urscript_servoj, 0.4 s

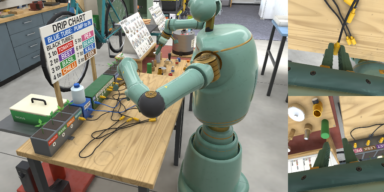R joints 122 86 -102 133 105 -92 76, 456 -361 155, 42 0 -91, 0 100 1, 30. L joints 86 64 -73 123 150 -135 -74, 370 286 97, -31 3 -95, -9 -100 0, 13. Torso joints 231. Base. Camera 75 1173 692, 26 -83 -49, -96 -29 -2
servoj([2.1230, 1.4967, -1.7734, 2.3136, 1.8332, -1.6084, 1.3268]) # right
rq_move(186) # right
servoj([1.5027, 1.1103, -1.2740, 2.1523, 2.6162, -2.3523, -1.2923]) # left
rq_move(226) # left
set_torso([0.231])
set_base([0.000, 0.000, 0.0000])

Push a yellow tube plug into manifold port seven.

servoj([2.1240, 1.4975, -1.7723, 2.3132, 1.8350, -1.6085, 1.3256]) # right
servoj([1.5395, 0.9733, -1.2907, 1.9783, 2.4751, -2.0441, -0.8055]) # left
rq_move(255) # left
set_base([0.000, 0.000, 0.0001])
